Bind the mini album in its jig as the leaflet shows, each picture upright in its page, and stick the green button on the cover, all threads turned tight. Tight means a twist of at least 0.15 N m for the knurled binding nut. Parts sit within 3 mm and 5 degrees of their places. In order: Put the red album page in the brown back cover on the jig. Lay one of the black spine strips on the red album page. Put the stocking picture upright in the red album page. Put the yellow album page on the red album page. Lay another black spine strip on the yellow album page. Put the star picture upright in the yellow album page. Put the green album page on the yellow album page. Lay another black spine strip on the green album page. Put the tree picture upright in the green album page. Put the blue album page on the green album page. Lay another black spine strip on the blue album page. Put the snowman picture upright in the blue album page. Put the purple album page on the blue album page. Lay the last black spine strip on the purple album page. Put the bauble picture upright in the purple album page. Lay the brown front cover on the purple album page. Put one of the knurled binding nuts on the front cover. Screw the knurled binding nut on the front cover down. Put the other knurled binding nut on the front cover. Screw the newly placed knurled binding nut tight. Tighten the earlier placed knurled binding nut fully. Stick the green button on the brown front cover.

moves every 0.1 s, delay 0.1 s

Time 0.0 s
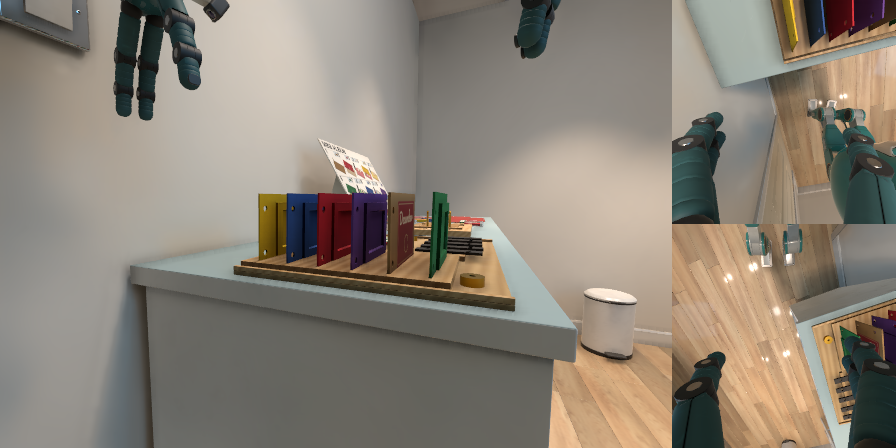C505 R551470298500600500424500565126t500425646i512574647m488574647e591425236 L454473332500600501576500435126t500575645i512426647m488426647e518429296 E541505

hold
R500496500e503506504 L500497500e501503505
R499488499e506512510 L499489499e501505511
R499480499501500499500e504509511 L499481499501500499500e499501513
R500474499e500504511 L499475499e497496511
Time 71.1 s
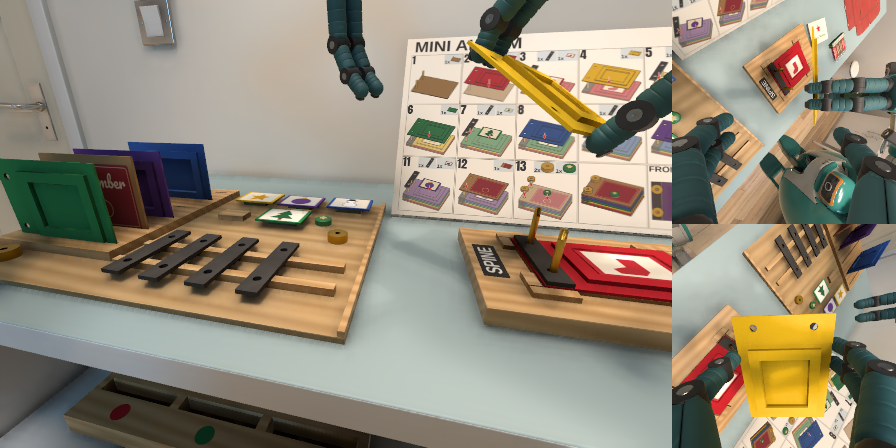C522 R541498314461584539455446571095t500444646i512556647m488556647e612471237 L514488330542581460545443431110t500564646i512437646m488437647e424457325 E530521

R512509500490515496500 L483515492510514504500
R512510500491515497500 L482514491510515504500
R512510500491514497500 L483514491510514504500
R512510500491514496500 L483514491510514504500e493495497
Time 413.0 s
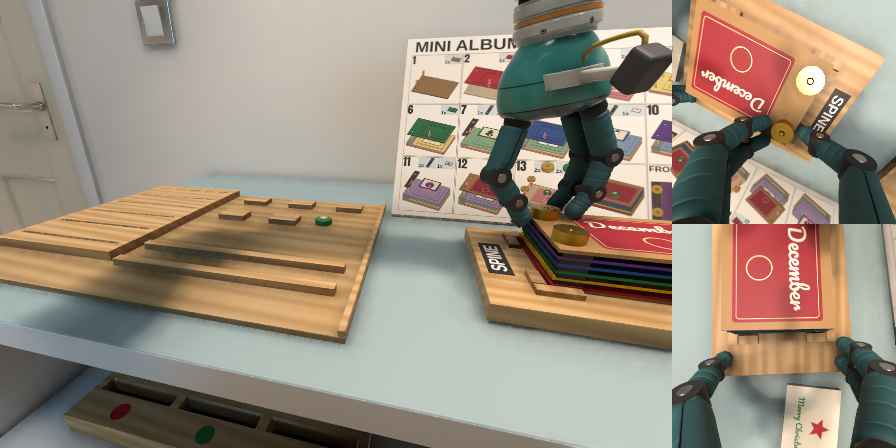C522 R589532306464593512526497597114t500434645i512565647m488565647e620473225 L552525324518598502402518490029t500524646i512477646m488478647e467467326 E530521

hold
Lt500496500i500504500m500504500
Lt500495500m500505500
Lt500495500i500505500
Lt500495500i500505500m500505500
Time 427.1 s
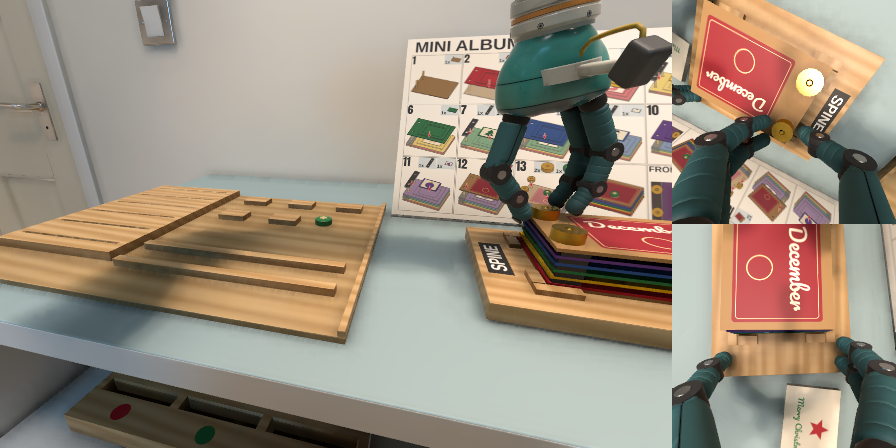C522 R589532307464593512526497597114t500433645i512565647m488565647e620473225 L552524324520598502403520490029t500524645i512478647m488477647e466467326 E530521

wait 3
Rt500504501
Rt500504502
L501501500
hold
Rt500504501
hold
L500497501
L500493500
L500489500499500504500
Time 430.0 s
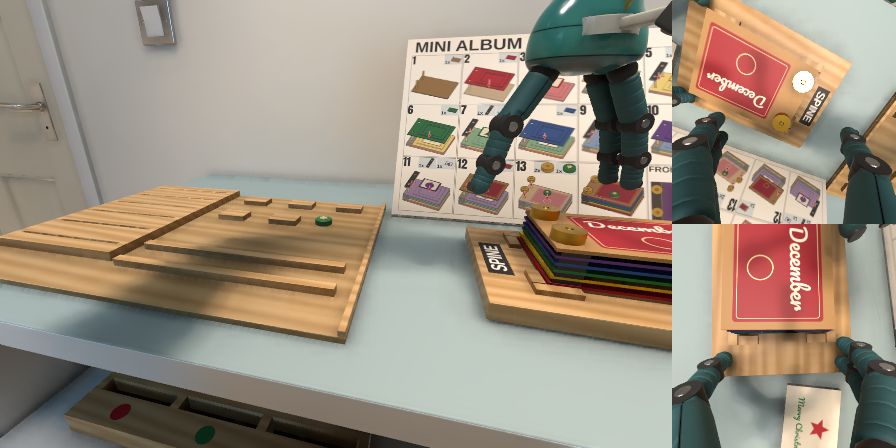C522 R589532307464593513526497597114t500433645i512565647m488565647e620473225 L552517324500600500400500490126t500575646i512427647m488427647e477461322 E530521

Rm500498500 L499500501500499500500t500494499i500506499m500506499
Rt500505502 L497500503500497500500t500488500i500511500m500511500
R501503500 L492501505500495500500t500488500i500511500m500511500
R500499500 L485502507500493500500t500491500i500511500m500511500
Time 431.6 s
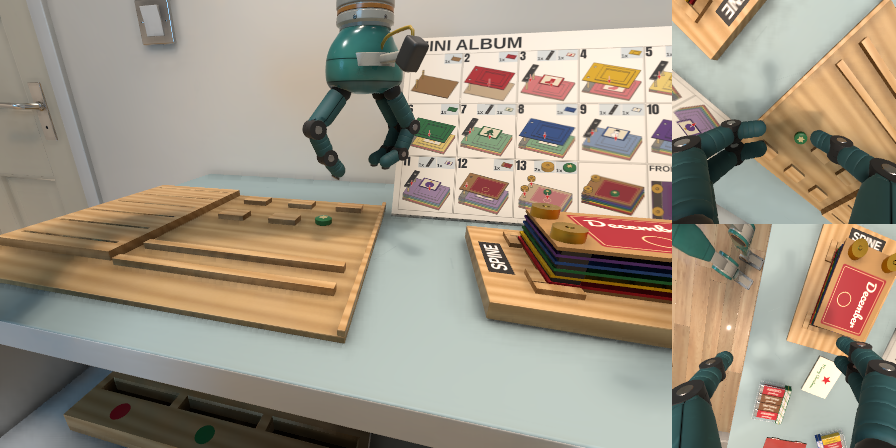C522 R584502279494600503489497599113t500434646i512565647m488565647e623451211 L504520346500600500414500449039t500532632i512475631m488476631e432460328 E530521

R495488481498493494500 L471514514500491500500t500494498
R498491488498496496500 L482517509500491500500t500495500
R499495493499497498500 L491518505500492500500t500499501
L497514502499494500500t500498500
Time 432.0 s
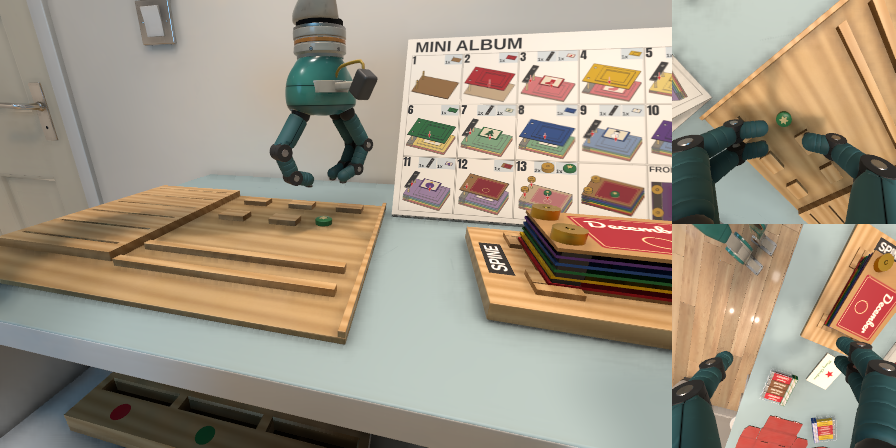C522 R583499273500600500481500598113t500434646i512565647m488565647e623449209 L495528350500600500421500438032t500526630i512477631m488477631e425463326 E530521

L499508500500496500500
L501504500
hold
hold
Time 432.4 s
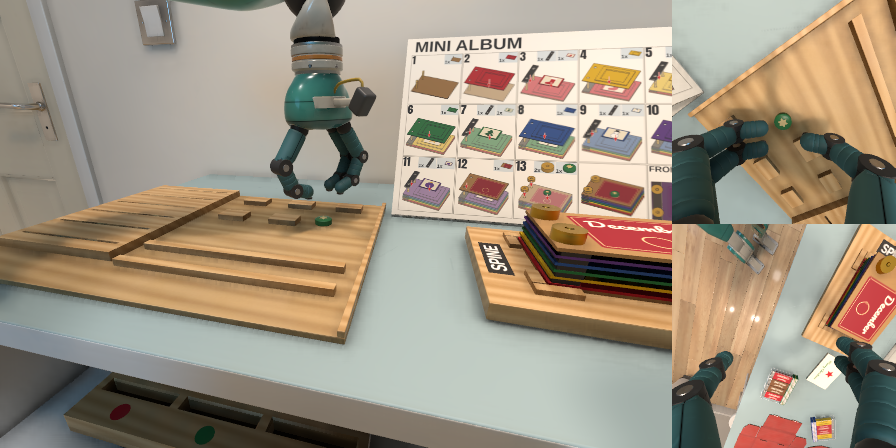C522 R583498272500600500480500598113t500434646i512565647m488565647e623449209 L495530351500600500423500436030t500525630i512477631m488477631e425464326 E530521

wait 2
L499505500
L499510500
L500517501500501500500
L500521501
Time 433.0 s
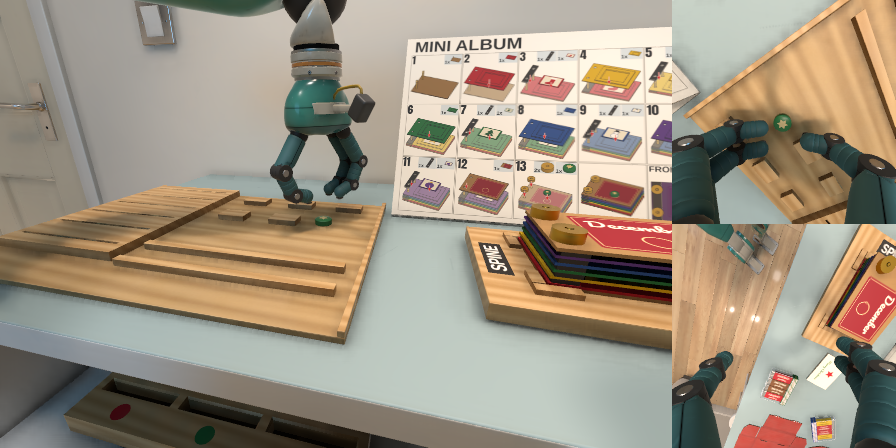C522 R582499273500600500480500598113t500434646i512565647m488565647e623449210 L495532351500600500423500436030t500525630i512477631m488477631e425465327 E530521

L500518501
L500512500
L500506500
hold
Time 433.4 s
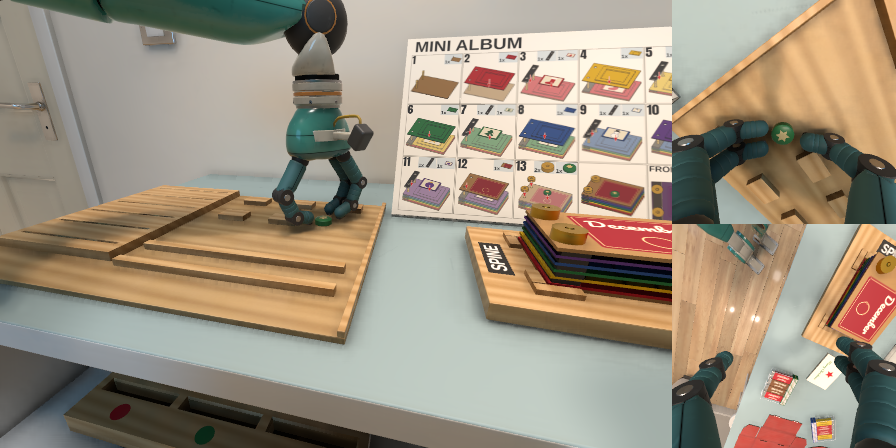C522 R582498272500600500480500598113t500434646i512565647m488565647e623449209 L495539351500600500423500436030t500524630i512477631m488477631e425469327 E530521

L500500500
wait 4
L500499500
hold
hold
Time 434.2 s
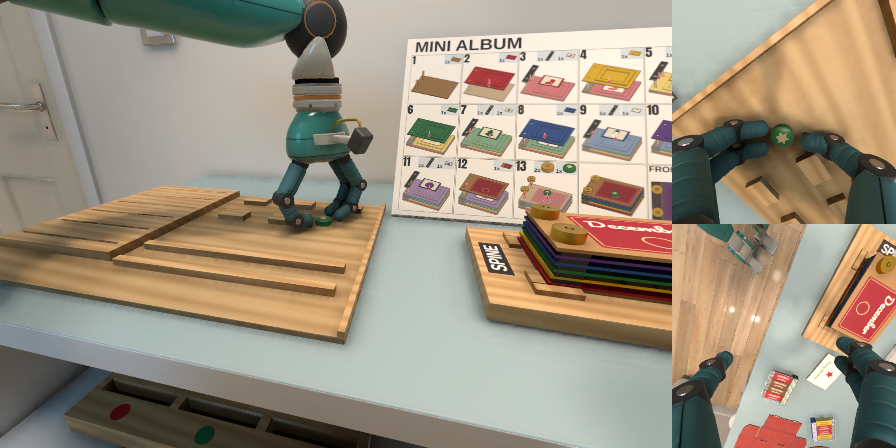C522 R583499273500600500480500598113t500434646i512565647m488565647e623449209 L495539351500600500423500436030t500524630i512477631m488477631e425469327 E530521

hold
Lt500495500i500505500m500505500
hold
Li500505500m500505500
Lt500497500i500505500m500505500
Lt500497500i500505500m500505500
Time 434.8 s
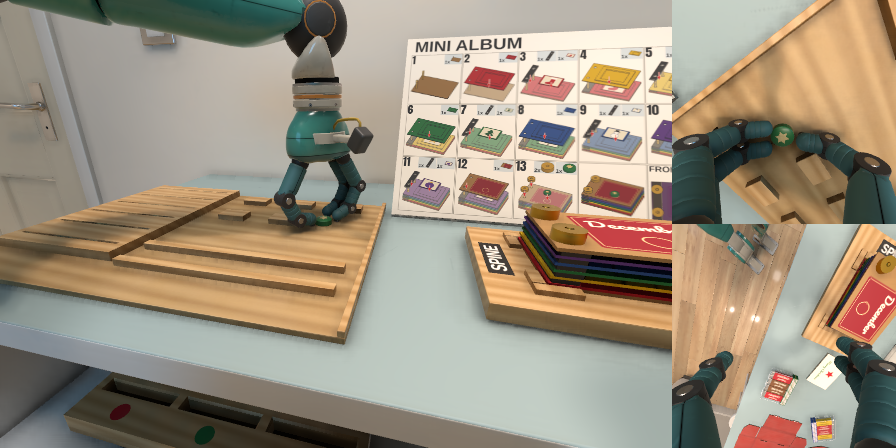C522 R583499273500600500480500598113t500434646i512565647m488565647e623449209 L495539351500600500423500436021t500520630i512482631m488482631e425469327 E530521

Lt500497500i500505500m500505500
Lt500496500i500505500m500505500
Lt500500499i500501499m500501499
Lt500498498i500502498m500502498
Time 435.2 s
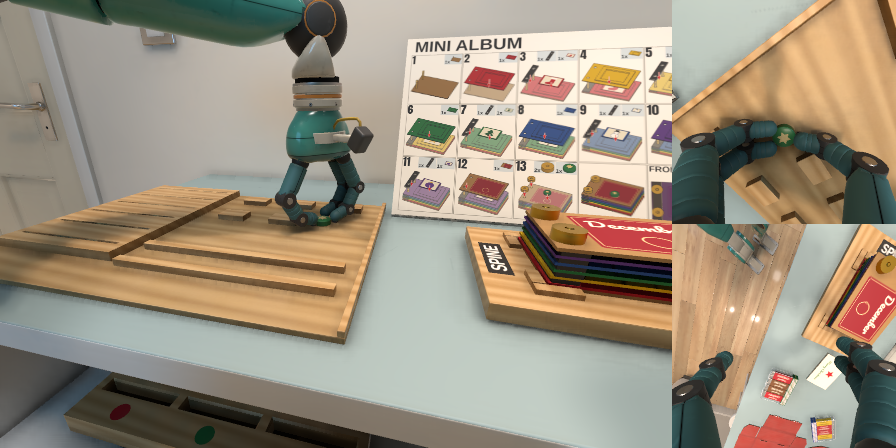C522 R583499273500600500480500598113t500434646i512565647m488565647e623449209 L495539351500600500423501436016t500518631i512485632m488486632e425469327 E530521

hold
L500499500t500497498i500504498m500504498
L500495500
L500490500
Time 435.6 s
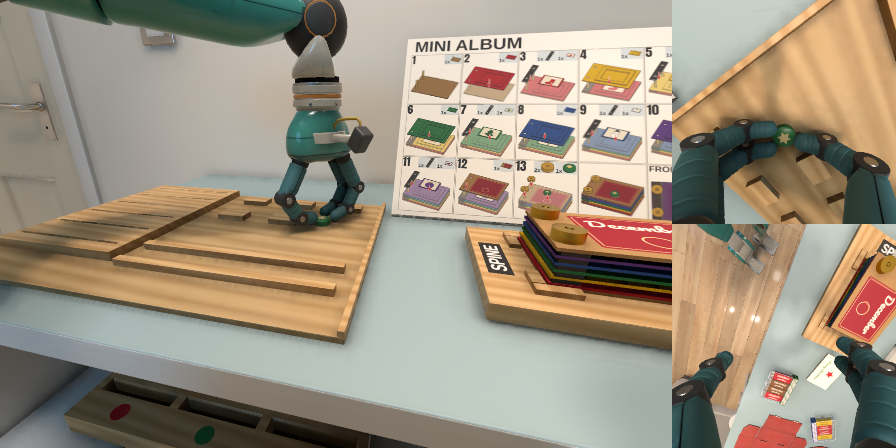C522 R582499273500600500480500598113t500434646i512565647m488565647e623449209 L495539351500600500423500436015t500518629i512485631m488486631e425468327 E530521

L500485500e500490500
L500479499500502500500m500503499
L500472499500506500500
L506468496500511500500
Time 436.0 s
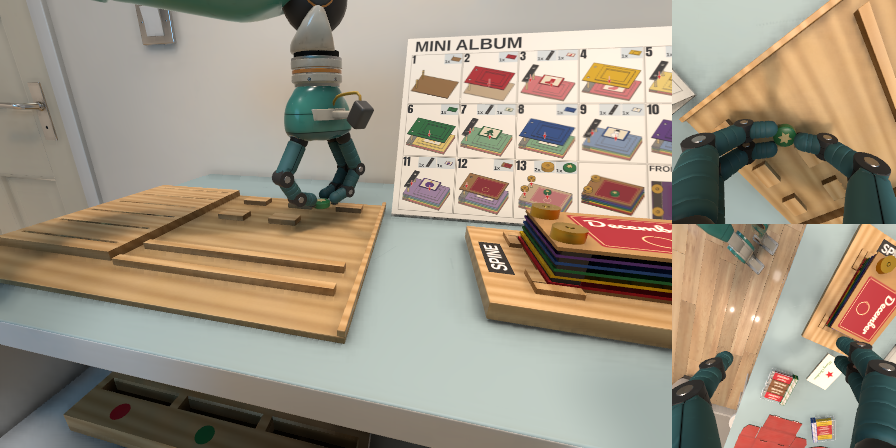C522 R583498273500600500480500598113t500434646i512565647m488565647e623449210 L495529351500600500420501440015t500518629i512486631m488486631e425463326 E530521

L517468491500516501500
L528474484500518501500
L535483480500519500500
L538492478500519500500
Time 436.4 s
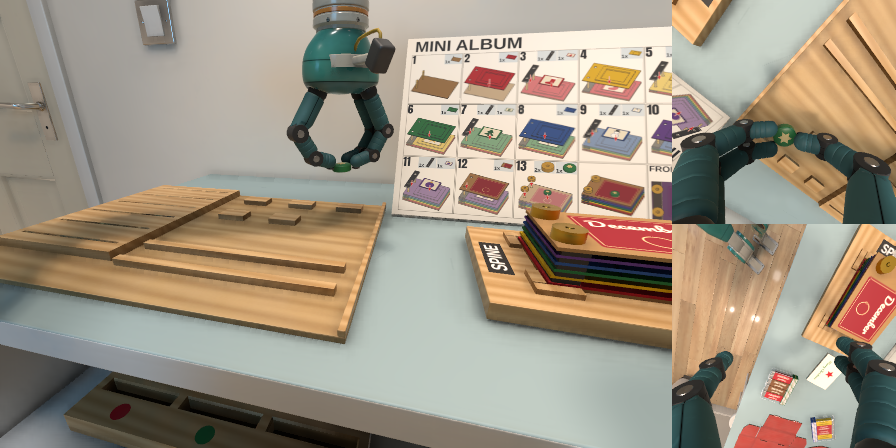C522 R583498273500600500480500598113t500434646i512565647m488565647e623449210 L506518345500600500407500462015t500518629i512486631m488486631e433460328 E530521

L539497478500519500500e535499503
L540500478500519500500e537499502
L540501477500518500500e537501500
L539502477500518500500
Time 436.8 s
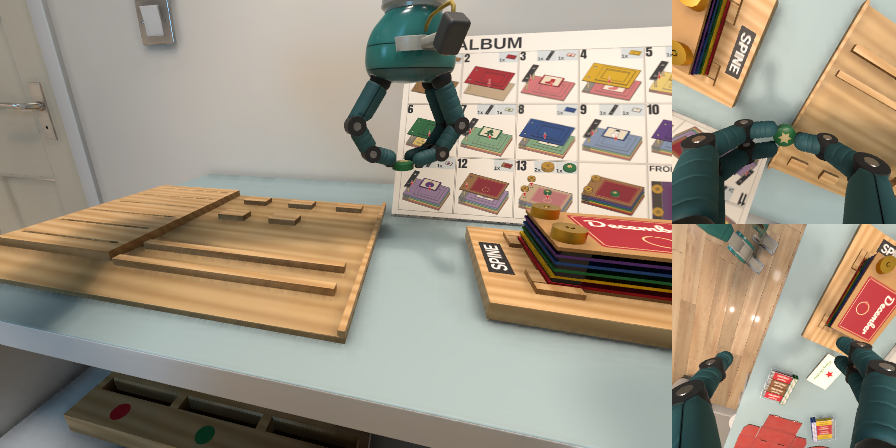C522 R583499272500600500480500598113t500434646i512565647m488565647e623449210 L523518335500600500400500490015t500518629i512486631m488486631e449461329 E530521

L539500478500519500500
L539502477500519500500
L540501477500519499500
L540501477500519499500
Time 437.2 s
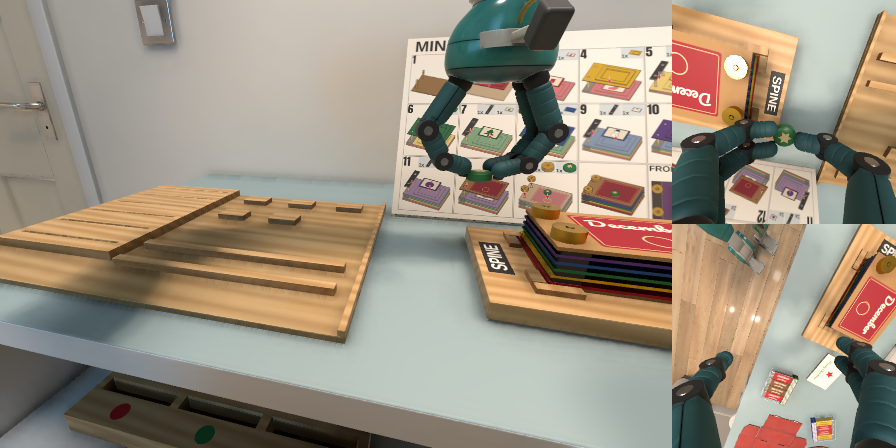C522 R583498273500600500480500598113t500434646i512565647m488565647e623449210 L538518326500600500401500516015t500518629i512486631m488486631e462462327 E530521

L539501477500519500500
L538501478501519500500e539498484
L537501479501518500500e537497482
L533501481500518499500
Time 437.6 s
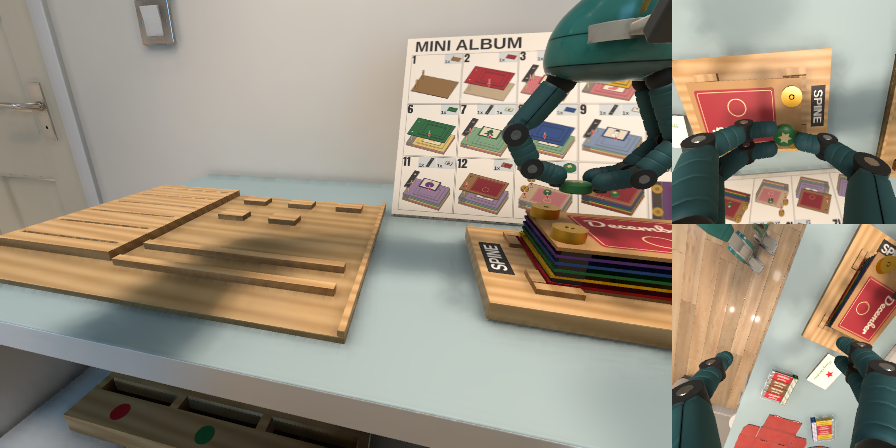C522 R582498273500600500480500598113t500434646i512565647m488565647e623449210 L557519316499600500411499546015t500518629i512486631m488486631e484462319 E530521

L527502484500519499500
L520501489501517499500
L513500493500513500500
L507500496500508500500
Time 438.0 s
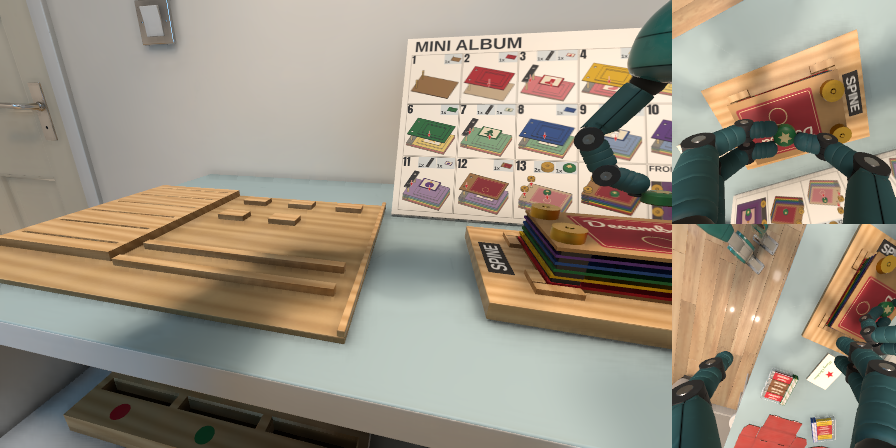C522 R582498273500600500480500598113t500434646i512565647m488565647e623449210 L566519311500600500424500565015t500518629i512486631m488486631e491463314 E530521

hold
hold
hold
hold
hold
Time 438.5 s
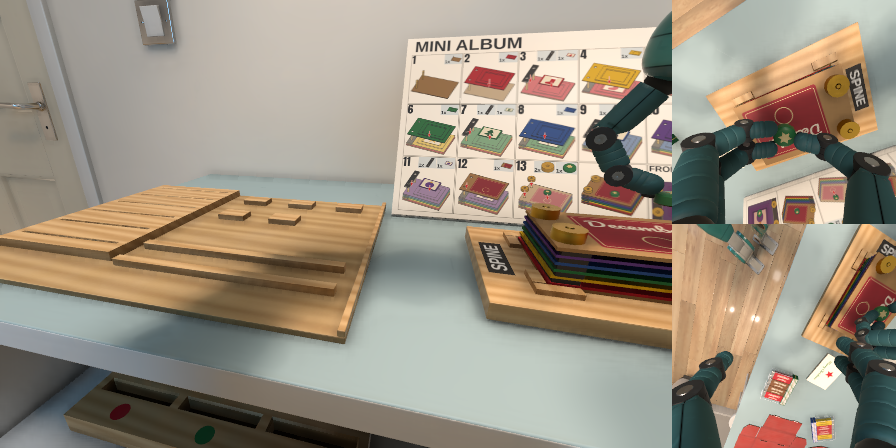C522 R583498273500600500480500598113t500434646i512565647m488565647e623449210 L567519310500600500427500569015t500518629i512486631m488486631e493463313 E530521

L499504498500499500500
L498509497500498500500
L497514497500498500500
L498516498
L499514499500499500500
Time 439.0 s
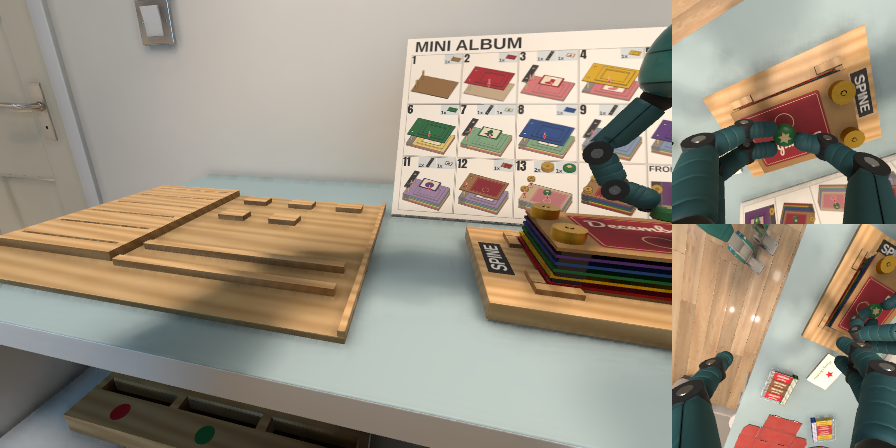C522 R583498273500600500480500598113t500434646i512565647m488565647e623449210 L567523309500600500426500567015t500518629i512486631m488486631e493465314 E530521

L500509499
L500504499
hold
hold
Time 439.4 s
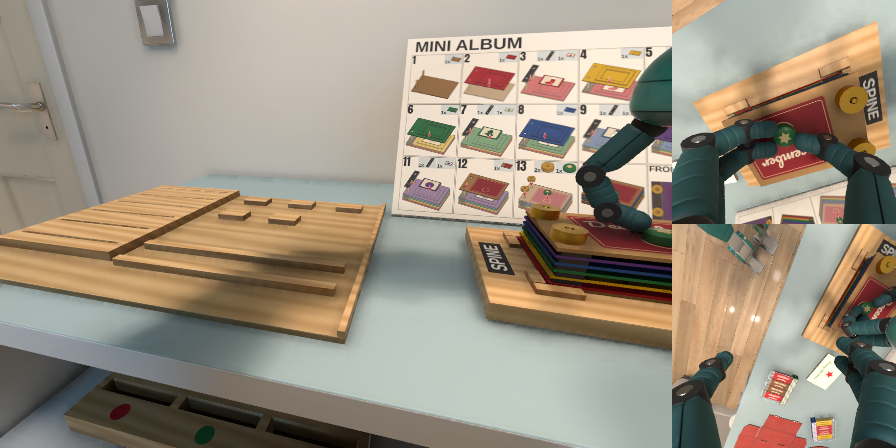C522 R582498273500600500480500598113t500434646i512565647m488565647e623449209 L566527309500600500425500566015t500518629i512486631m488487631e492467314 E530521

L500501499
L500501498
hold
L500502498
hold
hold
Lt500497500m500503498
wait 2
L500502499t500498500i500501499m500502499
L500502500t500500499i500499500m500500501
Lt500502500i500498500m500498500
L500501500t500503500i500497500m500497500
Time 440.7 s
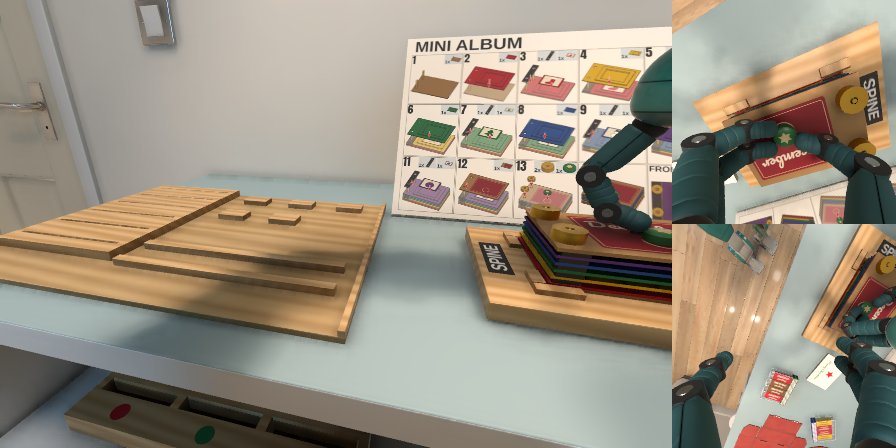C522 R582498272500600500480500598113t500434646i512565647m488565647e623449210 L566527309500600500425500566016t500519629i512486630m488486631e492467314 E530521

L500498500t500505501i500496500m500495500
L500495500t500506500i500493500m500492500
L500494500t500502500
L500495500
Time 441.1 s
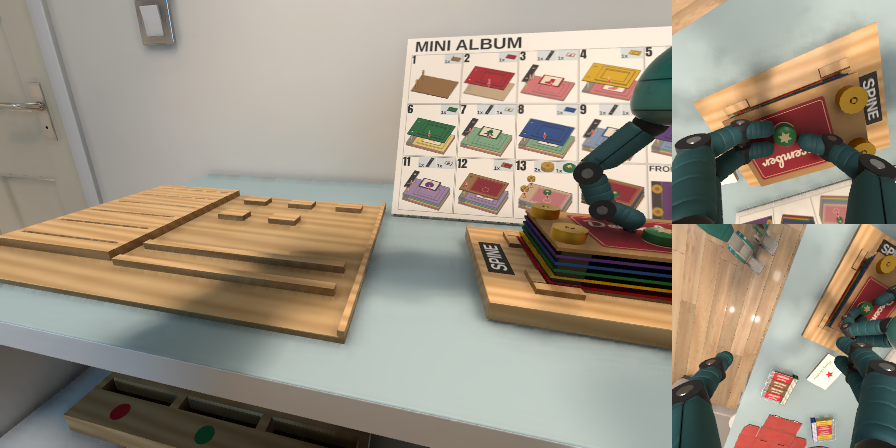C522 R582498273500600500480500598113t500434646i512565647m488565647e623449209 L566526309500600500425500566027t500524629i512480631m488480631e492467314 E530521

L500497500
hold
hold
Lt500494501i500504500m500505500
Li500505500
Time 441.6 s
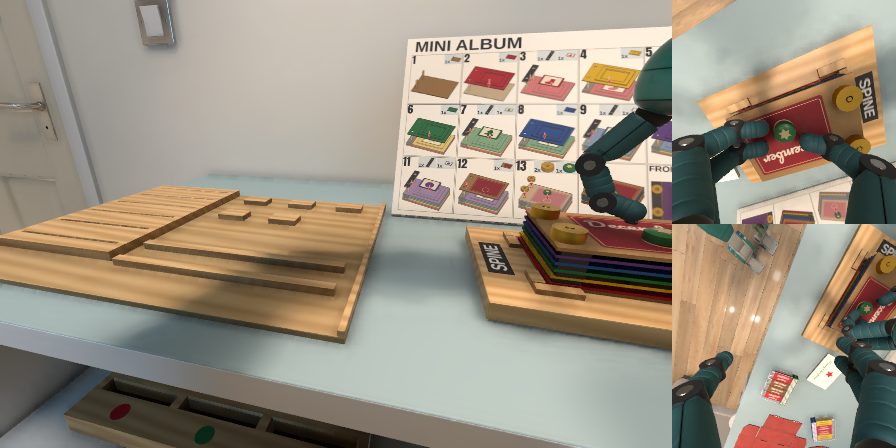C522 R583498273500600500480500598113t500434646i512565647m488565647e623449210 L566525309500600500425500566029t500523629i512478631m488478631e492466314 E530521

Lt500494500i500505500m500505500
Li500505500m500505500
Lt500498500i500505500m500505500
Lt500498500i500505500m500505500
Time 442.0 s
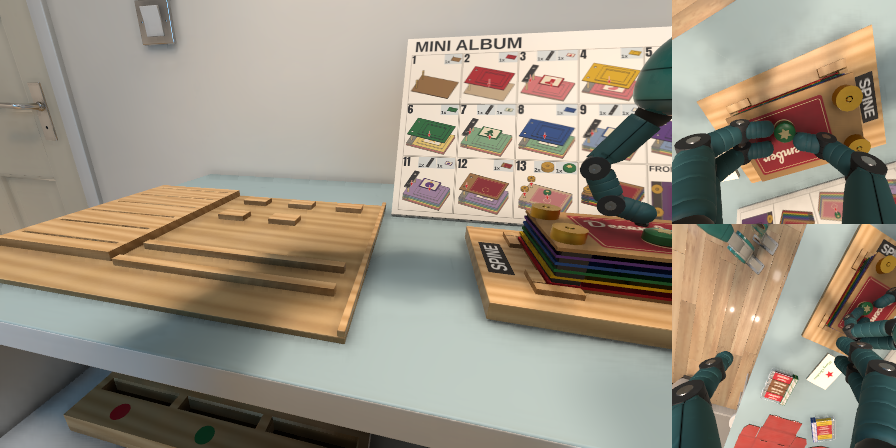C522 R583498273500600500480500598113t500434646i512565647m488565647e623449210 L566525309500600500425500566016t500517630i512484631m488484631e492466314 E530521

Lt500497500i500505500m500505500
Lt500496500i500504500
Lt500496500
Lt500499499i500502499m500502499
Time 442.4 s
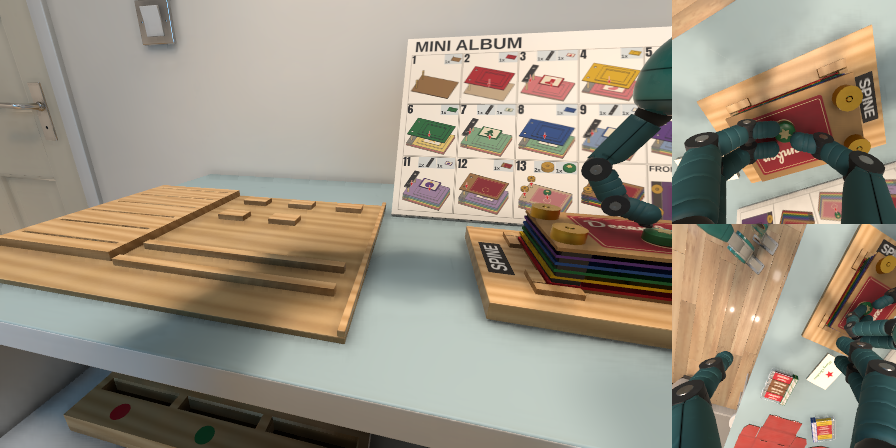C522 R583498273500600500480500598113t500434646i512565647m488565647e623449210 L566525309500600500425500566007t500514630i512489631m488489631e492466314 E530521

Lt500496497i500505498m500505498
L500501500t500499499i500501499m500502499
L499502501t500496499i500503499m500503499
L499503501t500500501i500498501m500498501
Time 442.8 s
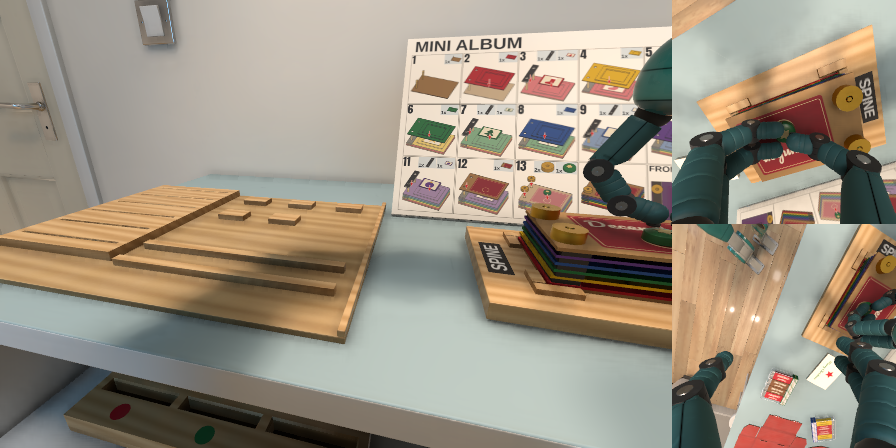C522 R583498273500600500480500598113t500434646i512565647m488565647e623449210 L566525309500600500425500566001t500511628i512492629m488492630e492466314 E530521

L499503501t500501501
L499503501
L499503502t500501501
Li500499501
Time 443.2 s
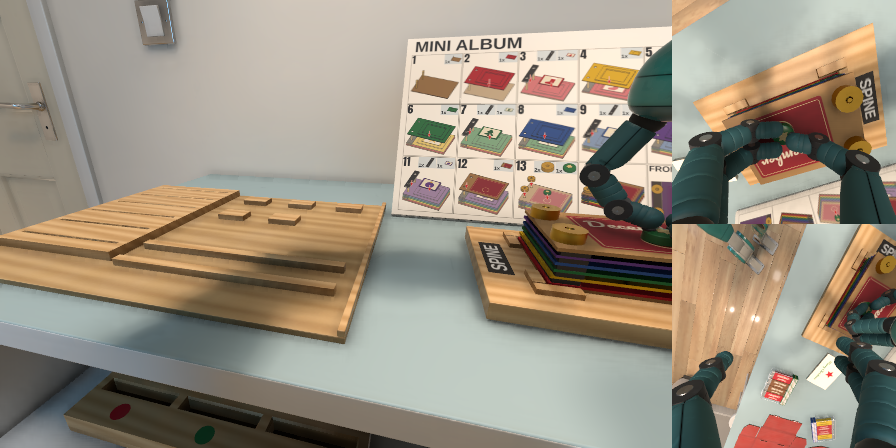C522 R582498272500600500480500598113t500434646i512565647m488565647e623449209 L566526309500600500425500566002t500510629i512491630m488491630e492467314 E530521

Lm500498501
Li500499501
Lt500502501
Lt500502502i500498502
hold
Lt500507502i500493502m500493502
L500499501t500517502i500483501m500483501
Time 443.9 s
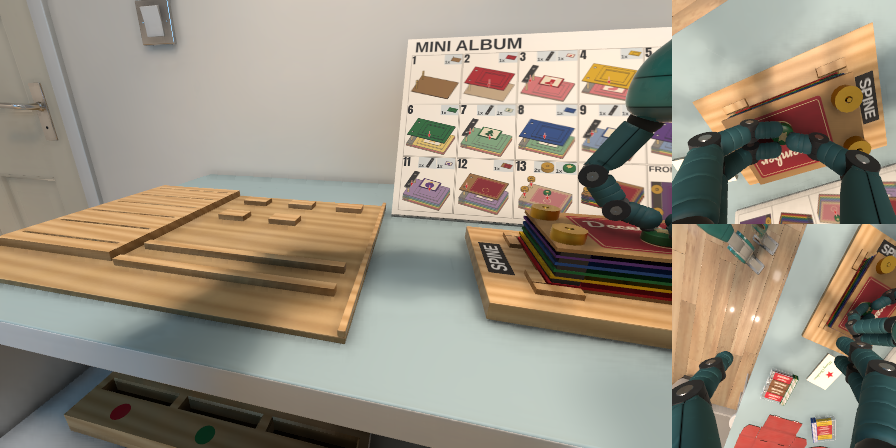C522 R583498273500600500480500598113t500434646i512565647m488565647e623449210 L566526309500600500425500566003t500511629i512490630m488490630e492467314 E530521

L500494501t500528502i500475500m500474500
L499484500t500525505i500466509m500468509e499488500
L498474499t500519512i500473515m500473515e498482500
L493465499t500519513m500484512e494479502
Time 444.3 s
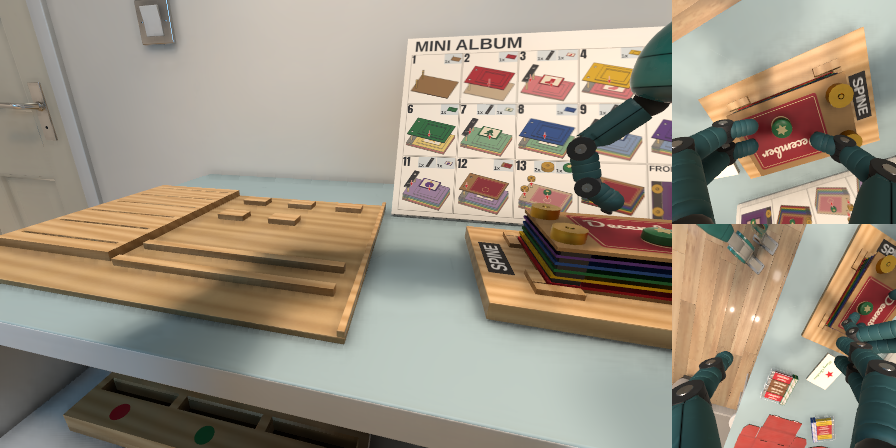C522 R582498272500600500480500598113t500434646i512565647m488565647e623449209 L565519309500600500425500566068t500541636i512455640m488456640e491462314 E530521

L487459498i500493506m500493506
L482454498t500508504i500497503m500496503
L480455498i500498501
L482461498m500499501
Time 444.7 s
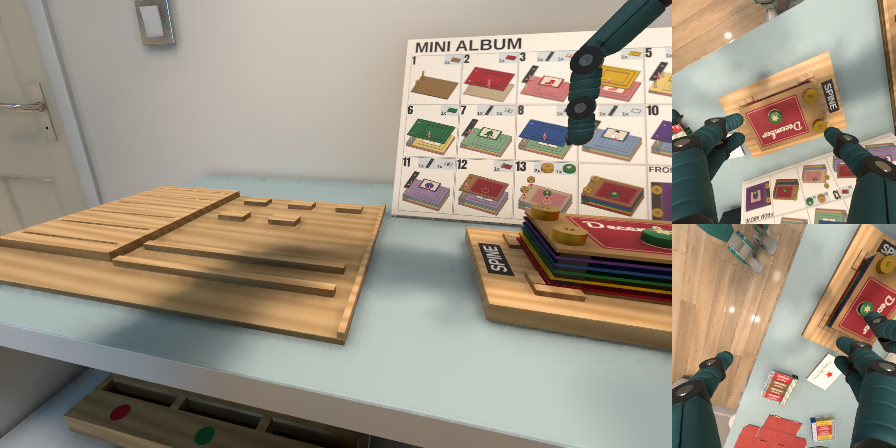C522 R582499273500600500480500598113t500434646i512565647m488565647e623449209 L558500308500600500425500566090t500554646i512447647m488447647e485453317 E530521

L485469498
R500500500 L489479498
L493487499
L498494500
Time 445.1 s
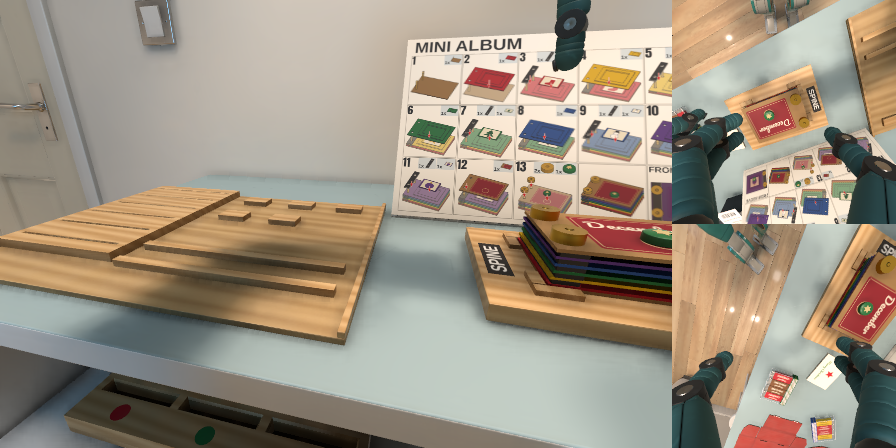C522 R582499273500600500480500598113t500434646i512565647m488565647e623449209 L553490308500600500425500566090t500554646i512447647m488447647e482448318 E530521

hold
hold
L500500500
hold
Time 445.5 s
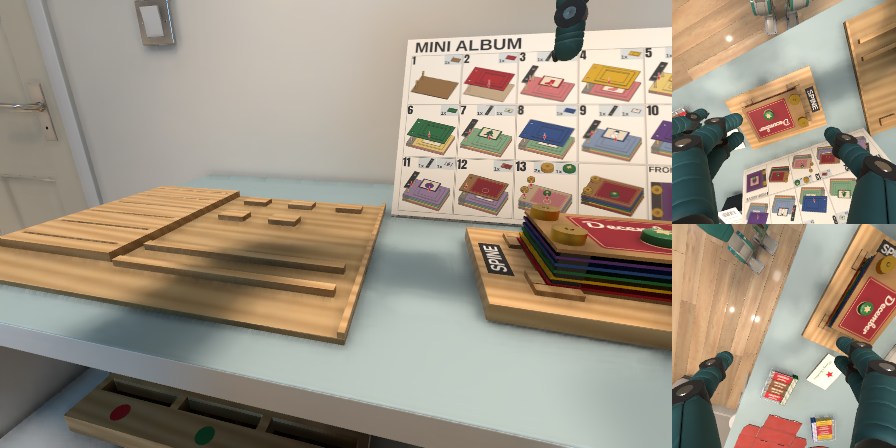C522 R582499272500600500480500598113t500434646i512565647m488565647e623449209 L553490308500600500425500566090t500554646i512447647m488447647e482448318 E530521

hold
hold
hold
hold
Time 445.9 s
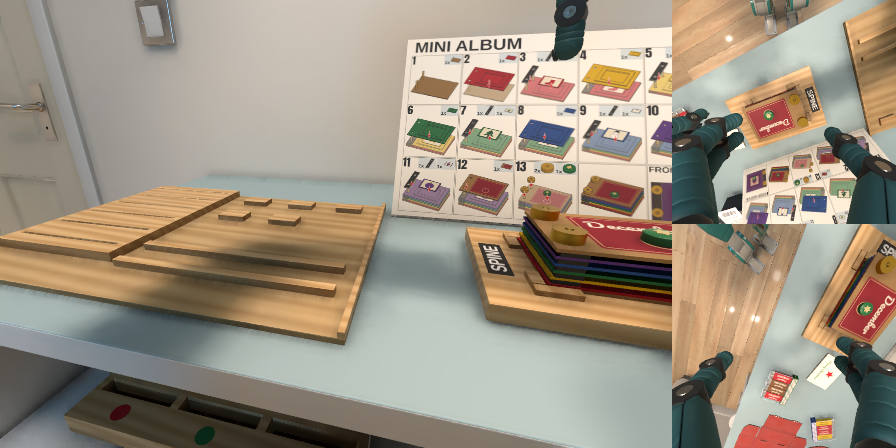C522 R582499273500600500480500598113t500434646i512565647m488565647e623449209 L553490308500600500425500566090t500554646i512447647m488447647e482448318 E530521

hold
hold
hold
hold
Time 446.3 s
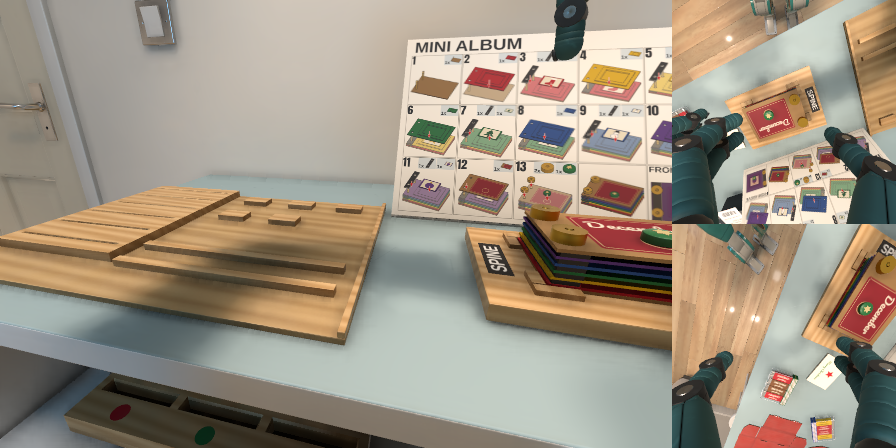C522 R582499272500600500480500598113t500434646i512565647m488565647e623449209 L553490308500600500425500566090t500554646i512447647m488447647e482448318 E530521

done
